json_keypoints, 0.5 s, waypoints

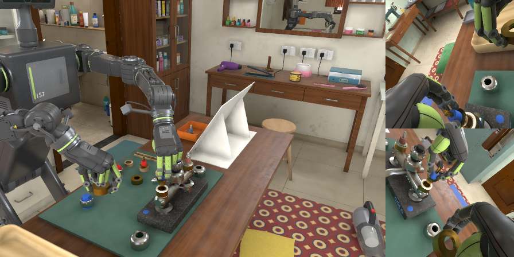R 566 -255 189, 1 1 -100, 86 52 1, 36, tips 14 21 124, 24 73 126, 7 72 125, -10 43 56, -22 42 51. L 650 -98 177, -1 0 -100, -69 72 1, 13, tips 14 -33 124, 24 -61 125, 6 -60 125, -10 -43 56, -22 -42 51. Base. Camera 1076 -746 652, -42 82 -40, 88 47 3
{"right": {"points": [565.2, -256.3, 309.1, 542.0, -270.0, 188.8, 590.3, -240.8, 189.4], "thumb": [14.3, 20.9, 124.2], "index": [24.0, 72.8, 125.6], "middle": [6.6, 71.9, 125.3], "ring": [-10.1, 42.8, 55.7], "little": [-21.9, 42.0, 51.1]}, "left": {"points": [651.4, -98.2, 296.6, 638.8, -85.9, 176.8, 661.3, -109.6, 176.4], "thumb": [14.5, -32.5, 124.0], "index": [23.9, -60.5, 125.3], "middle": [5.8, -60.0, 125.3], "ring": [-10.4, -42.7, 55.7], "little": [-21.8, -42.1, 50.6]}, "base": [0.0, 0.0, 0.000]}

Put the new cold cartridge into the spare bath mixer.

{"right": {"points": [565.2, -256.0, 309.3, 548.7, -265.8, 189.1, 583.9, -244.5, 189.6], "thumb": [16.5, 46.3, 117.2], "index": [21.8, 59.8, 122.5], "middle": [6.1, 60.9, 122.2], "ring": [-10.6, 42.4, 55.9], "little": [-21.4, 41.4, 52.1]}, "left": {"points": [650.1, -94.6, 287.3, 642.1, -88.7, 167.3, 655.7, -103.3, 167.3], "thumb": [14.9, -40.1, 121.9], "index": [23.1, -56.6, 124.1], "middle": [5.8, -55.7, 123.3], "ring": [-10.6, -43.0, 55.6], "little": [-21.4, -42.1, 50.5]}, "base": [-0.1, -0.1, 0.000]}
